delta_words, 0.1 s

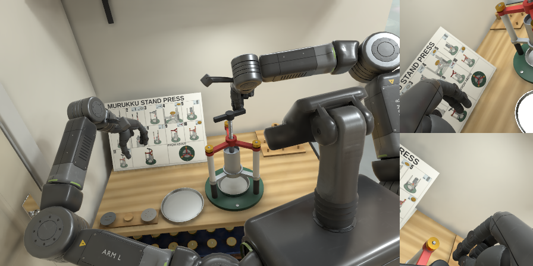R 73 458 770, 0 99 14, 3 -14 99, 0, tips 15 48 121, 26 49 125, 4 46 123, -10 43 55, -22 43 50. L -266 523 690, 0 100 0, -48 0 -88, 59, tips 15 -10 124, 24 -84 125, 7 -84 125, -10 -41 66, -21 -39 60. Base. Camera 794, -6 58 82, 99 11 0

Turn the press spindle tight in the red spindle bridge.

R right 12 near 42 tipaway 0t498493501i499501500m501504502r499501499l500501499 L right 0 tipaway 0 close 1t500500500i500500500m500500500r500500500l500500500 B500500500
